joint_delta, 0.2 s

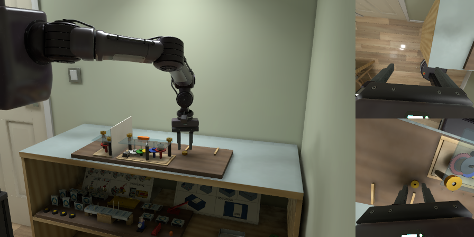R joints 80 59 -104 69 -67 3 82, 506 -445 56, 0 0 -100, -34 94 0, 36. L joints 141 57 -147 93 -78 25 115, 481 420 290, 0 0 -100, 0 -100 0, 110. Torso joints 838. Base. Camera -648 -799 497, 92 31 -25, 32 -95 0

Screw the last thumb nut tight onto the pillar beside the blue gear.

R482491499487517500497500 B500500500
